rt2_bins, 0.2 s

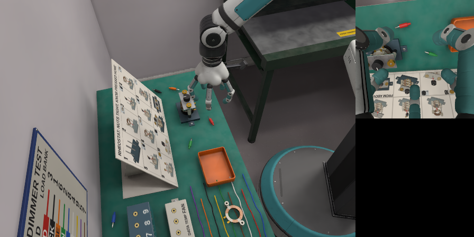R 599 77 197, -1 0 -100, 61 79 0, 90, tips 0 -56 147, 49 -16 147, 30 41 147, -30 41 147, -49 -16 147. Camera 555 717 884, 16 -60 -78, -98 -17 -7

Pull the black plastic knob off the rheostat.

0 145 110 127 127 127 108 121 128 129 128 128 128 128 128 128 128 128 128 128 128 128 128
